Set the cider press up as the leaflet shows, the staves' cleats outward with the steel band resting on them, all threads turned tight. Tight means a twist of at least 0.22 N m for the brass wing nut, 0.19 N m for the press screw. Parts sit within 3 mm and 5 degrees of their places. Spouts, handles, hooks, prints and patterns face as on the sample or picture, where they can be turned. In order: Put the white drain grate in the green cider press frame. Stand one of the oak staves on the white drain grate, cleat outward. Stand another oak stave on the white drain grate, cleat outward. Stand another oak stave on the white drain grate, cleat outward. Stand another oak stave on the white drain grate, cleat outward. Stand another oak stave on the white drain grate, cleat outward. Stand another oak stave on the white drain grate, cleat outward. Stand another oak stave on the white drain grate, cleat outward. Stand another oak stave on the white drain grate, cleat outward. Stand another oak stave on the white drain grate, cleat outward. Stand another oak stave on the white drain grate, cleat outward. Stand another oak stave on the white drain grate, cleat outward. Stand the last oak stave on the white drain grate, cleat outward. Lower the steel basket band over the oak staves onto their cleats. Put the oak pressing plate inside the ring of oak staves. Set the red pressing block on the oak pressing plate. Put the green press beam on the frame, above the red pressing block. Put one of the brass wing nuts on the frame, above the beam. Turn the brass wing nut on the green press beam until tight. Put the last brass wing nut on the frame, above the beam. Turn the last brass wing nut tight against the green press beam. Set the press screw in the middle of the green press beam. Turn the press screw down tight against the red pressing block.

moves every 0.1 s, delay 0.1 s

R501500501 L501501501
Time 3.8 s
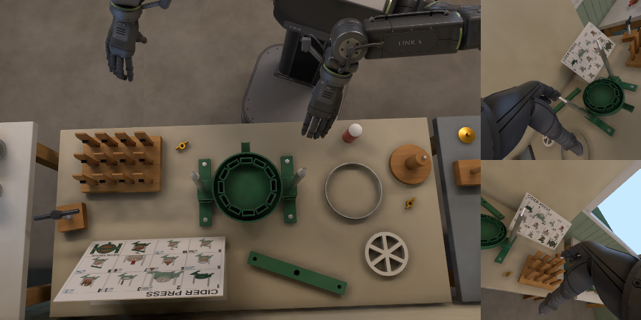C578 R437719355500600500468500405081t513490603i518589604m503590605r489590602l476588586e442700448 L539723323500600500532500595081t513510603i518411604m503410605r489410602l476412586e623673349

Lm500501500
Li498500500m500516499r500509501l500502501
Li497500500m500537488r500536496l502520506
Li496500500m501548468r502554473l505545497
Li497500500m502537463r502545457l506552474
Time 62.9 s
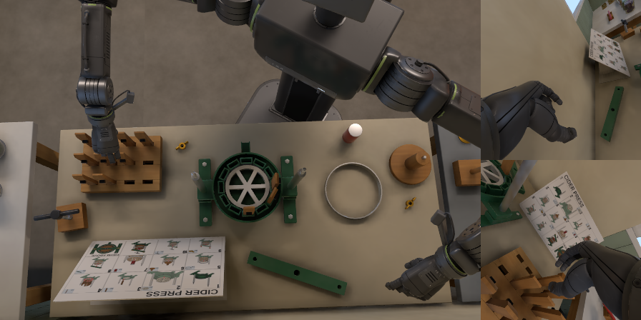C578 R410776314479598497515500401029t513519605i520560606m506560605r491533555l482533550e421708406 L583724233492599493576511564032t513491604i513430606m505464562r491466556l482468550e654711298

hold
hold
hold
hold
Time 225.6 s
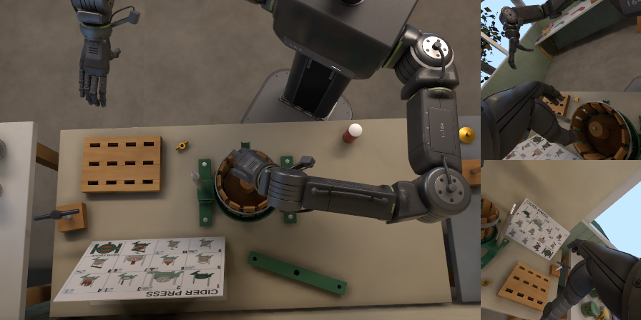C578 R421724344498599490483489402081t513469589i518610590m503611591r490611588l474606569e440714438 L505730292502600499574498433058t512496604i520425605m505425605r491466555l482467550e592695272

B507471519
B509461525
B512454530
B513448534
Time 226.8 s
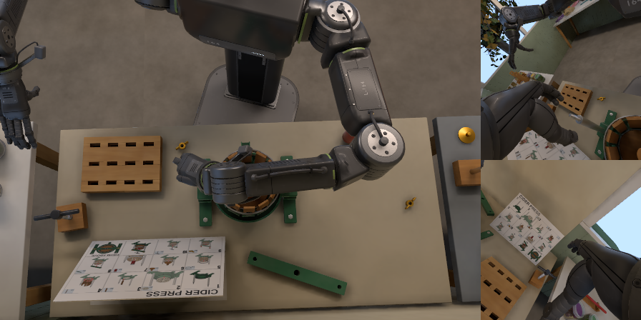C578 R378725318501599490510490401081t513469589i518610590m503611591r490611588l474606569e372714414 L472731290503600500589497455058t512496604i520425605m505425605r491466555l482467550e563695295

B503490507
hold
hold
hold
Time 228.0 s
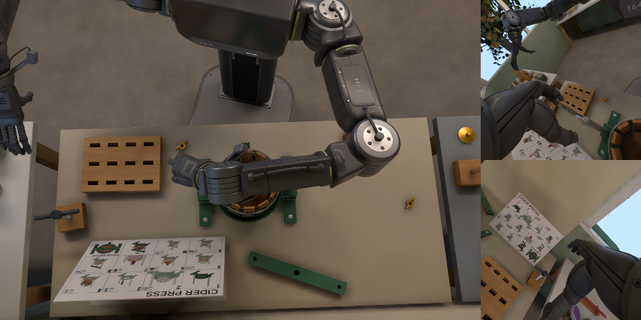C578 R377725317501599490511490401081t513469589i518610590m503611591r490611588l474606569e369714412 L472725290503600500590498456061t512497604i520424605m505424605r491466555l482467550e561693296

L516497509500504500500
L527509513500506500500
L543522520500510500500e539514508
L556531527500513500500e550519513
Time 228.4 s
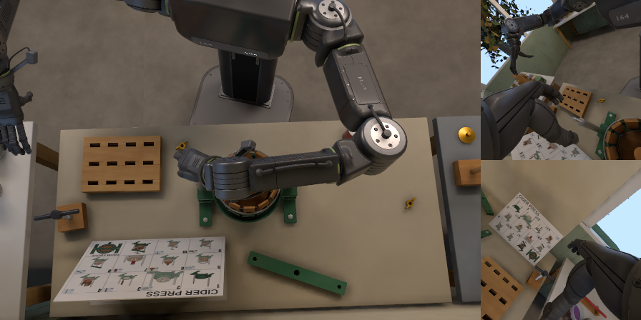C578 R377725317501599490511490401081t513469589i518610590m503611591r490611588l474606569e369714412 L479726293502600499587498450062t512498604i520424605m505423605r491466555l482467550e568695297

L566538532500516500500e560521520
L571543535501517500500
L572546537501518500500
L571549537501518500500
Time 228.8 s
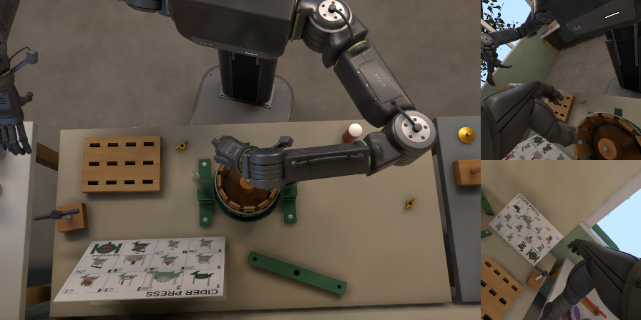C578 R377725317501599490511489401081t513469589i518610590m503611591r490611588l474606569e369714412 L500739304501600499577498436062t512498604i520424605m505423605r491466555l482467550e587702305

L569551537501519500500
L567554537501519500500
L564557537501519500500
L562560537501519500500
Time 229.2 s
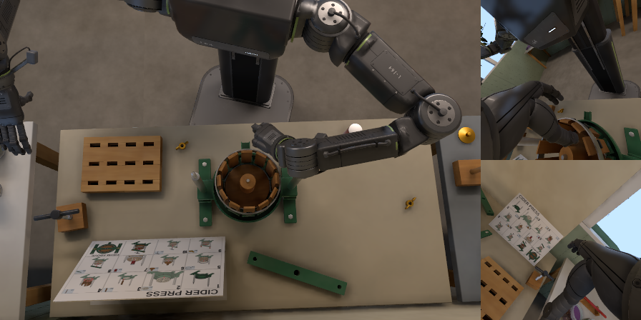C578 R377725317501599490511489401081t513469589i518610590m503611591r490611588l474606569e369713412 L522756316500600499562499421062t512498604i520424605m505423605r491466555l482467550e604711319

L561561535501519499500
L563561534500519499500
L567557531500519499500
L571552528500519500500
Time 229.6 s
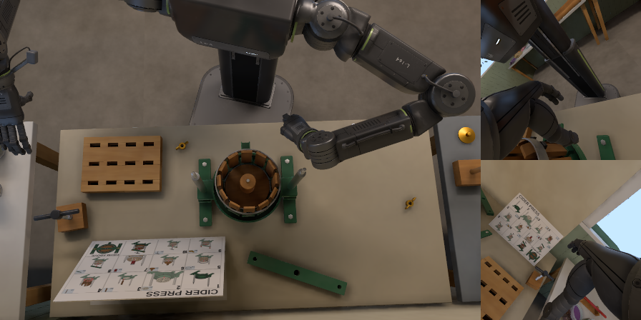C578 R377725317501599490511489401081t513469589i518610590m503611591r490611588l474606569e369713412 L542775326500600499544499410062t512498604i520424605m505423605r491466555l482467550e614714334

L577545524500519500500
L582539521501519499500
L586533517501520499500
L585530514501520499500
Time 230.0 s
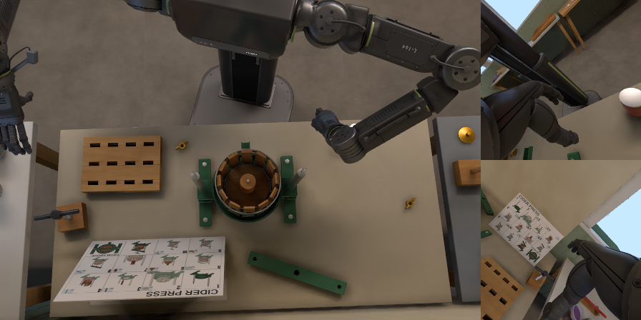C578 R377725317501599490511489401081t513469589i518610590m503611591r490611588l474606569e369713412 L567788334499600499525500403062t512498604i520424605m505423605r491466555l482467550e621710350

L575529512500518499500
L561530509500516499500
L540532506500512499500
L522531503
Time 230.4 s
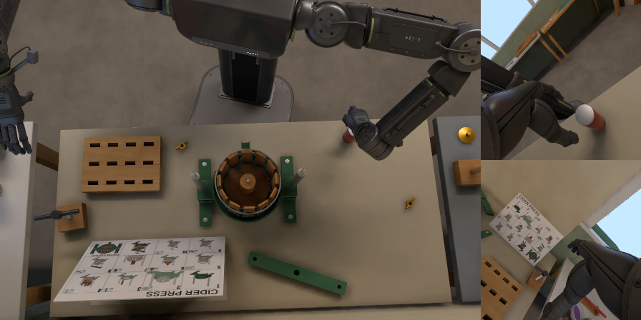C578 R377725317501599490511489401081t513469589i518610590m503611591r490611588l474606569e369713412 L587797337499600500507500400062t512498604i520424605m505423605r491466555l482467550e622707356

L509523501
L503513501
hold
hold
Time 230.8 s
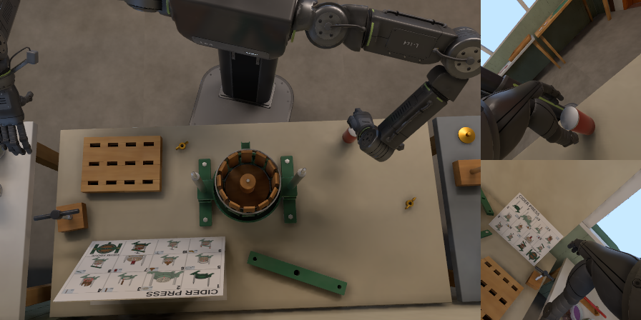C578 R377725317501599490511489401081t513469589i518610590m503611591r490611588l474606569e369713412 L590803337499600500504500400062t512498604i520424605m505423605r491466555l482467550e622709354

hold
hold
hold
L500501500
L499501499
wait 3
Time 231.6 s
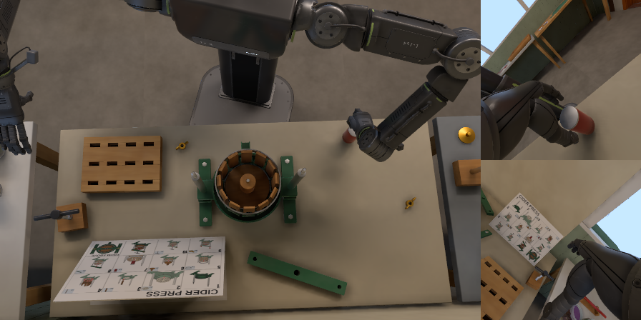C578 R377725317501599490511489401081t513469589i518610590m503611591r490611588l474606569e369713412 L589803337500600500504500400062t512498604i520424605m505423605r491466555l482467550e622709353

hold
L500512501
L499522501
L499529501
L500529501
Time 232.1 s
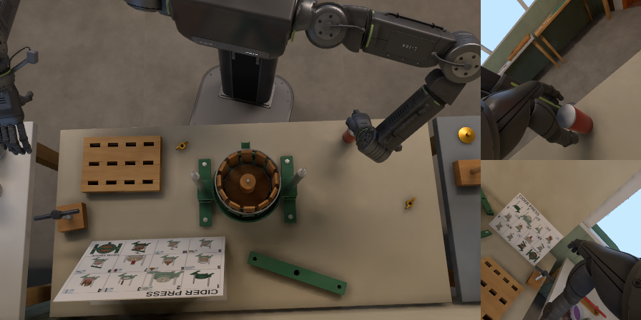C578 R377725317501599490511489401081t513469589i518610590m503611591r490611588l474606569e369713412 L589808337500600500504500400062t512498604i520424605m505423605r491466555l482467550e621711350

L500521501
hold
hold
hold
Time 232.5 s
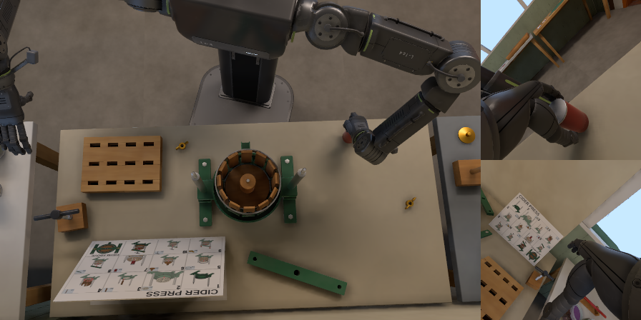C578 R377725317501599490511489401081t513469589i518610590m503611591r490611588l474606569e369713412 L589813337500600500504500400062t512498604i520424605m505423605r491466555l482467550e620714347

hold
Lt501494500i498506500m498506500
Lt502487500i499507500m498505500
Lt501487501i501503501m497503501
Lt501487500i502507500m499507499
Lt501487499i501507500
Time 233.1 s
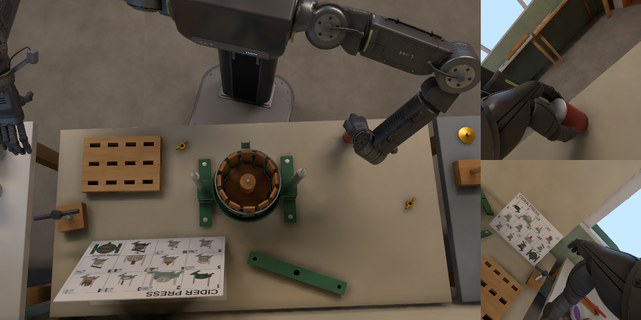C578 R377725317501599490511489401081t513469589i518610590m503611591r490611588l474606569e369713412 L589813337500600500504500400046t514486605i519429606m503428606r491466555l482467550e620714347

Lt501487499m501507499
Lt500487499i499507500m501506499
Lt499487498
Lt498487498i499507499
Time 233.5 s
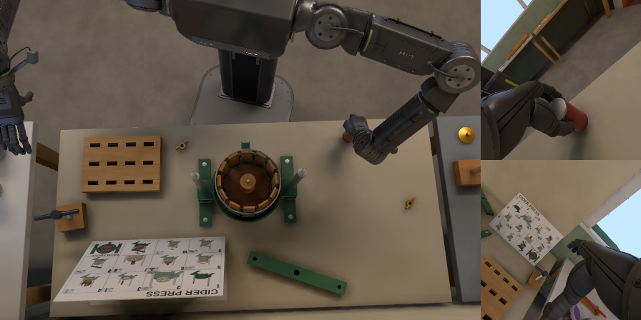C578 R377725317501599490511489401081t513469589i518610590m503611591r490611588l474606569e369713412 L589813337500600500504500400038t514482606i520432606m503431605r491466555l482467550e620714347

hold
Lm500507498
hold
hold
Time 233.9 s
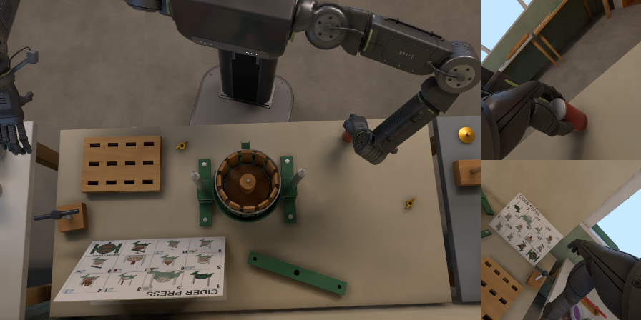C578 R377725317501599490511489401081t513469589i518610590m503611591r490611588l474606569e369713412 L589813337500600500504500400037t512482606i520433605m503431605r491466555l482467550e620714347

L500488500
L499475499500498500500
L492461496500490500500
L482452492500480500500
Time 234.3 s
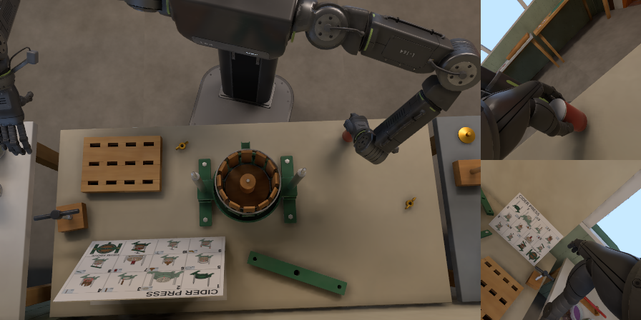C578 R377725317501599490511490401081t513469589i518610590m503611591r490611588l474606569e369713412 L589808337500600500505500400037t512482606i520433605m502432604r491466555l482467550e621711351

L468444486500471500500
L457439480500465500500
L448437476501462500500
L444437474501461501500
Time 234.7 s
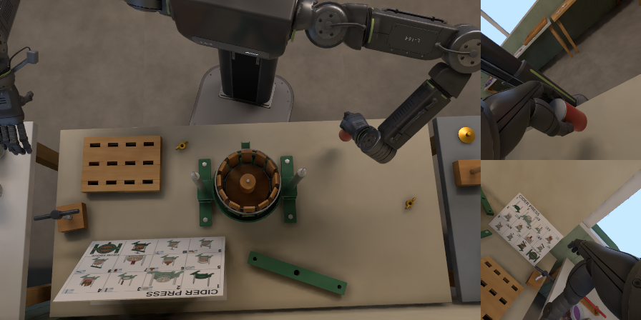C578 R377725317501599490511490401081t513469589i518610590m503611591r490611588l474606569e369713412 L579790332501600499536499407037t512482606i520433605m502432604r491466555l482467550e622706357

L441438473501461501500
L439440472500461501500
L437442471500461501500
L435445469500461502500
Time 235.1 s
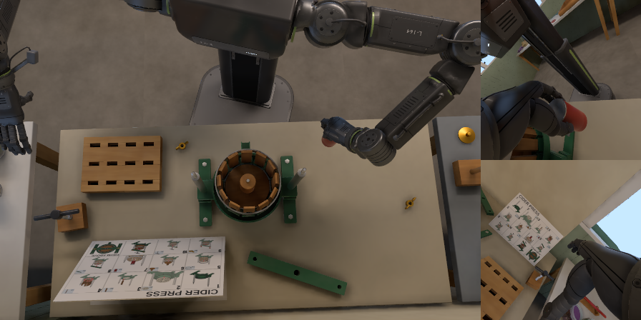C578 R377725317501599490511490401081t513469589i518610590m503611591r490611588l474606569e369713412 L560770322501600499572498430037t512482606i520433605m502432604r491466555l482467550e622706355

L432449468500461502500
L430453466500460502500
L427459464500460502500
L424466462500461502500e471508437
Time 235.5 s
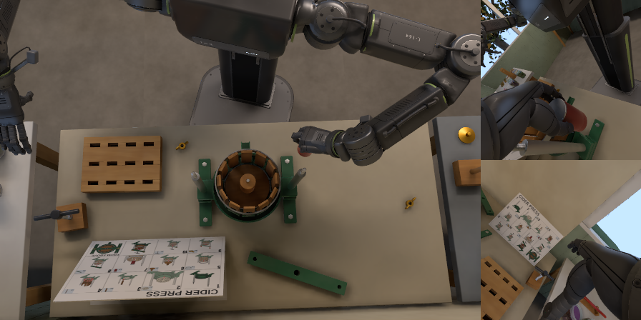C578 R377725317501599490511490401081t513469589i518610590m503611591r490611588l474606569e369713412 L539754311502600499595498467037t512482606i520433605m502432604r491466555l482467550e618709342

L423477461500468502500e460505430
L425487461500477502500
L435503467
L449516475499494502500
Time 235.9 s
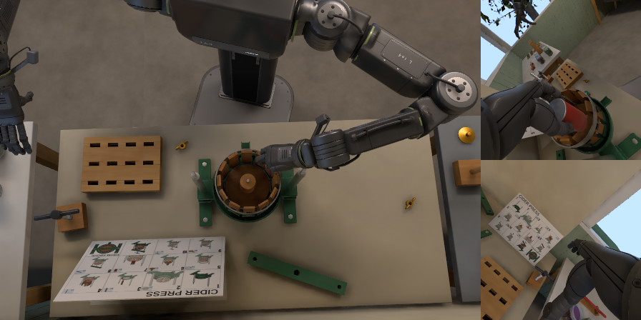C578 R377725317501599490511490401081t513469589i518610590m503611591r490611588l474606569e369714412 L515747298502600501600498500037t512482606i520433605m502432604r491466555l482467550e605711320

L468527485
L484531493
L494525498
hold
